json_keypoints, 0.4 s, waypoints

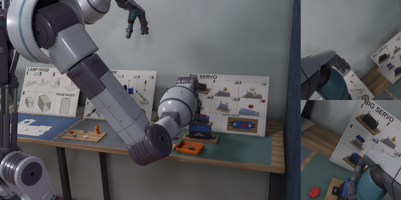R 672 -362 80, -2 2 -100, 100 5 -2, 3, tips 25 41 133, 27 73 135, 9 56 79. L 636 -95 513, 0 0 -100, -100 0 0, 119, tips 21 14 152, 30 -130 154, 6 -130 154. Base. Camera -726 -1016 704, 80 51 -31, 52 -85 -5
{"right": {"points": [674.1, -363.5, 199.6, 660.9, -362.2, 79.8, 683.4, -361.1, 79.4], "thumb": [24.9, 41.5, 133.3], "index": [26.8, 73.3, 135.3], "middle": [8.9, 55.5, 78.9]}, "left": {"points": [635.9, -94.9, 633.0, 566.2, -94.7, 513.1, 705.2, -94.9, 512.9], "thumb": [21.4, 13.5, 151.9], "index": [29.9, -129.6, 153.6], "middle": [5.8, -130.2, 154.5]}, "base": [0.0, 0.0, 0.000]}

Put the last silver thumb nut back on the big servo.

{"right": {"points": [670.3, -361.7, 201.0, 662.4, -353.5, 81.2, 675.9, -368.3, 80.9], "thumb": [25.8, 48.6, 130.3], "index": [28.3, 66.1, 131.7], "middle": [9.0, 55.1, 79.2]}, "left": {"points": [636.4, -94.6, 632.9, 566.9, -94.4, 513.0, 705.9, -94.5, 512.8]}, "base": [0.0, -0.1, 0.000]}
